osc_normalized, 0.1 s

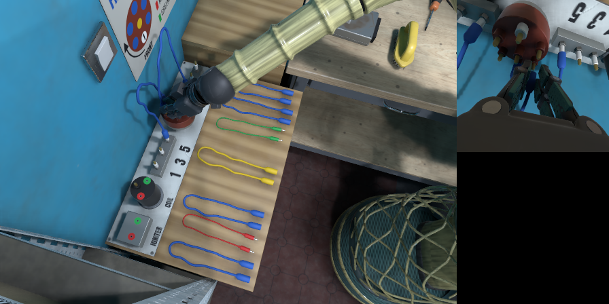R 1042 -194 155, 62 -8 -78, 14 99 1, 17. Camera 827 219 953, 4 -36 -93, -99 -15 2

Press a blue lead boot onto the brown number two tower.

[0.002, -0.001, -0.034, 0.012, -0.001, 0.000, 1.00]
